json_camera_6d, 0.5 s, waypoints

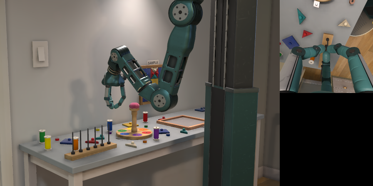R -118 58 1657, -1 99 16, 48 15 -86, 5, tips 0 -12 150, 9 5 149, -8 5 149. Base. Camera 481, 1 -99 -15
{"arm": {"position": [-0.118, 0.058, 1.657], "rotation": [0.877, -0.068, 0.476, 0.481, 0.150, -0.864], "gripper": 0.005, "thumb": [0.000, -0.012, 0.150], "index": [0.009, 0.005, 0.149], "middle": [-0.008, 0.005, 0.149]}, "base": [0.000, 0.000, 0.000]}

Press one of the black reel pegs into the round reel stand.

{"arm": {"position": [-0.135, 0.106, 1.631], "rotation": [0.666, -0.102, 0.739, 0.746, 0.097, -0.659], "gripper": 0.016, "thumb": [0.000, -0.015, 0.152], "index": [0.014, 0.008, 0.152], "middle": [-0.014, 0.008, 0.153]}, "base": [0.000, 0.000, 0.000]}
